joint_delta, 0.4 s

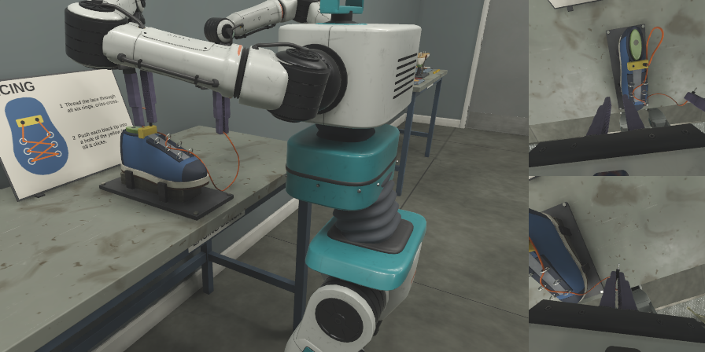R joints 118 23 -111 103 -68 76 -78, 421 -75 1007, 2 -2 -100, -49 -87 1, 6. L joints 104 30 -88 85 105 -103 -125, 481 147 1073, -8 0 -100, -3 -100 0, 28. Torso joints 377. Base. Camera -227 812 1301, 46 -81 -37, -86 -50 1

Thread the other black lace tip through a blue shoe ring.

R497371566478529507474494 L471447490448524492503500 B500500500
